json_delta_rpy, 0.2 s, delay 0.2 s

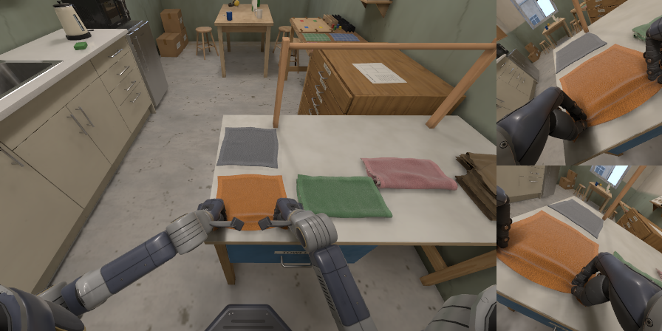R 408 -95 817, 5 16 -99, 100 0 5, 0, tips 15 36 124, 21 50 126, 6 50 124, -12 47 121, -28 49 110. L 405 83 817, 4 -16 -99, -100 0 -4, 0, tips 15 -36 124, 21 -51 126, 5 -52 124, -12 -47 122, -28 -49 109. Base. Head 0 48. Camera 109 1 1419, 67 0 -74, 0 -100 0

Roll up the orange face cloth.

{"right": {"position": {"x": -0.5, "y": 0.0, "z": 3.4}}, "left": {"position": {"x": -0.6, "y": 0.5, "z": 3.5}}}
